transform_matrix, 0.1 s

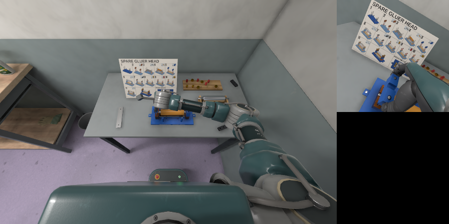R 520 75 147, 1 20 -98, 100 -2 0, 69, tips 14 3 125, 23 87 126, 6 87 125, -10 43 56, -22 42 51. Base. Head 0 60. Camera 121 -3 734, 50 0 -86, 0 -100 0
matrix: 0.016 1.000 0.007 0.520 0.980 -0.017 0.199 0.075 0.199 0.004 -0.980 0.147; gripper: 0.069; thumb: 0.014 0.003 0.125; index: 0.023 0.087 0.126; middle: 0.006 0.087 0.125; ring: -0.010 0.043 0.056; little: -0.022 0.042 0.051
base: 0.000 0.000 0.000
head: -0.001 1.040

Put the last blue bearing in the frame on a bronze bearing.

matrix: 0.016 1.000 0.007 0.520 0.936 -0.017 0.351 0.074 0.351 0.001 -0.936 0.137; gripper: 0.054; thumb: 0.016 0.024 0.123; index: 0.022 0.076 0.125; middle: 0.006 0.077 0.124; ring: -0.010 0.044 0.056; little: -0.021 0.041 0.052
